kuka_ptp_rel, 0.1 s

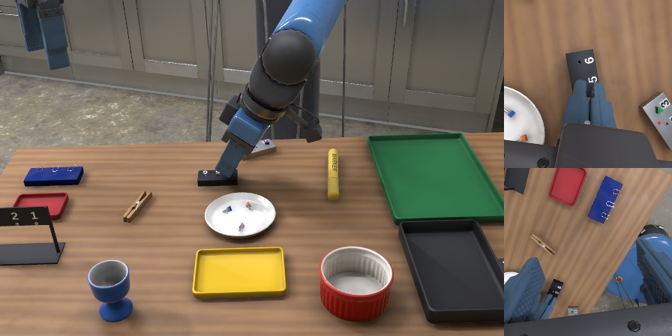R joints -11 33 79 0 -107 -137, 621 -110 232, 7 1 -100, -53 -85 -5, 94. L joints 2 17 62 28 -80 -94, 534 130 32, 3 -47 -88, -100 -5 0, 6. Torso joints 845. Camera 1246 491 547, -76 -34 -55, -39 92 -3

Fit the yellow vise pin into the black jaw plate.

R: PTP_REL {A1 0.02, A2 0.04, A3 -0.09, A4 0.01, A5 0.04, A6 -0.01}
L: PTP_REL {A1 -0.07, A2 0.06, A3 -0.27, A4 0.01, A5 0.21, A6 -0.04}
L: GRIP(0.0)
